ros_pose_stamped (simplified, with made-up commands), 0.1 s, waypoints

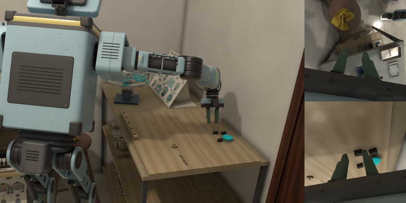R 276 -733 62, -39 -11 -91, 28 -96 0, 32. L 464 221 240, 0 0 -100, -98 17 0, 32. Base. Camera -1245 -502 754, 93 6 -37, 9 -99 7
right_pose: {position: {x: 0.2758, y: -0.7333, z: 0.0624}, orientation: {x: 0.968, y: 0.137, z: -0.208, w: 0.028}}
right_gripper: {position: 0.0322}
left_pose: {position: {x: 0.4642, y: 0.2206, z: 0.2396}, orientation: {x: 0.643, y: -0.766, z: -0.001, w: 0.000}}
left_gripper: {position: 0.0323}
base: {forward: 0.0000, left: 0.0000, turn_left: 0.000}

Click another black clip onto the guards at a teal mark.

right_pose: {position: {x: 0.2618, y: -0.7403, z: 0.0565}, orientation: {x: 0.969, y: 0.141, z: -0.202, w: 0.029}}
left_pose: {position: {x: 0.4645, y: 0.2216, z: 0.2397}, orientation: {x: 0.641, y: -0.768, z: -0.002, w: -0.001}}
base: {forward: -0.0002, left: -0.0001, turn_left: 0.000}
